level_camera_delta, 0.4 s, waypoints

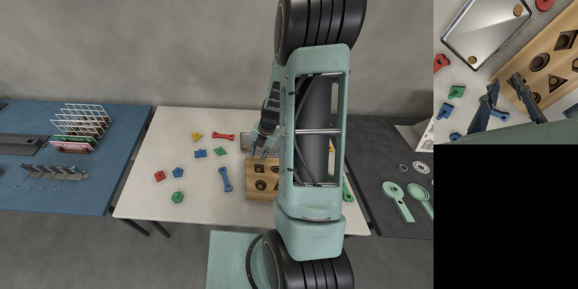R 188 666 451, 1 100 0, 85 0 -52, 36. Base. Camera 750, 0 79 61, 100 0 0

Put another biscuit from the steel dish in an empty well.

R478502565501553500500
